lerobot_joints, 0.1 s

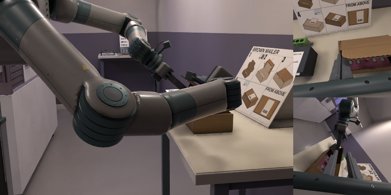R joints 42 35 -52 86 -44 57 44, 604 -25 173, -6 100 -7, 62 10 78, 28. L joints 76 43 -106 128 -162 83 103, 620 196 102, 73 4 -68, 7 -100 1, 2. Torso joints 827. Base. Camera 375 -1050 350, 6 98 -20, 100 -7 -2
{"right_j1.pos": 42.2, "right_j2.pos": 35.0, "right_j3.pos": -52.0, "right_j4.pos": 85.9, "right_j5.pos": -44.2, "right_j6.pos": 56.7, "right_j7.pos": 43.5, "right_grip.pos": 22, "left_j1.pos": 75.8, "left_j2.pos": 43.0, "left_j3.pos": -106.1, "left_j4.pos": 127.8, "left_j5.pos": -162.3, "left_j6.pos": 82.9, "left_j7.pos": 102.7, "left_grip.pos": 1, "t1.pos": 827.4, "forward.pos": 0.0, "left.pos": 0.0, "turn_left.pos": 0.0}

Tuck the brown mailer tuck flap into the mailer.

{"right_j1.pos": 41.2, "right_j2.pos": 30.9, "right_j3.pos": -51.9, "right_j4.pos": 84.3, "right_j5.pos": -42.3, "right_j6.pos": 55.4, "right_j7.pos": 43.6, "right_grip.pos": 22, "left_j1.pos": 75.8, "left_j2.pos": 42.8, "left_j3.pos": -106.0, "left_j4.pos": 127.6, "left_j5.pos": -162.1, "left_j6.pos": 83.1, "left_j7.pos": 102.8, "left_grip.pos": 0, "t1.pos": 827.4, "forward.pos": 0.0, "left.pos": 0.1, "turn_left.pos": 0.0}
